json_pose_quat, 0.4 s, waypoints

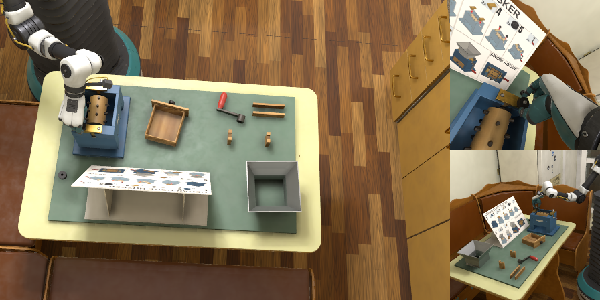R 493 -427 196, 0 0 -100, 40 -92 0, 10, tips 10 30 124, 16 64 125, 6 46 62, -10 42 56, -22 42 51. Base. Camera 1145 -796 1817, -13 33 -94, 83 55 8
{"arm": {"position": [0.493, -0.427, 0.196], "rotation": [0.003, 0.979, 0.204, 0.000], "gripper": 0.010, "thumb": [0.010, 0.030, 0.124], "index": [0.016, 0.064, 0.125], "middle": [0.006, 0.046, 0.062], "ring": [-0.010, 0.042, 0.056], "little": [-0.022, 0.042, 0.051]}, "base": [0.000, 0.000, 0.000]}

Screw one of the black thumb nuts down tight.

{"arm": {"rotation": [0.002, 0.983, 0.182, 0.000], "gripper": 0.000, "thumb": [0.025, 0.071, 0.103], "index": [0.024, 0.024, 0.103], "ring": [-0.011, 0.043, 0.056]}}
